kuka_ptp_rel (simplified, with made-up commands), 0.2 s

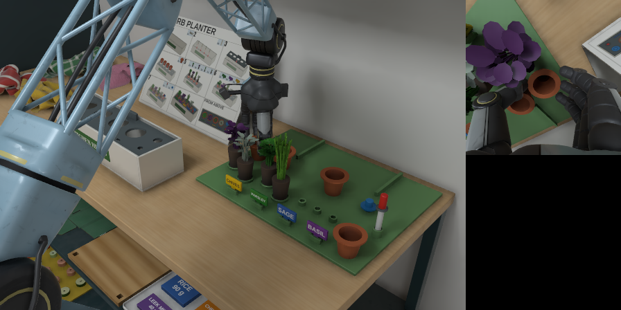R joints 12 47 7 79 -5 53 -28, 852 -106 64, 3 1 -100, 92 39 3, 60, tips 0 -41 176, 30 38 178, 0 42 178, -30 38 177. Torso joints 504. Base. Camera -190 -374 662, 81 27 -51, 31 -95 0

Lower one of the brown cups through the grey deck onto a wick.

PTP_REL {A1 0.01, A2 -0.24, A3 0.02, A4 -0.07, A5 0.03, A6 0.30, A7 -0.01}
GRIP(44.9)
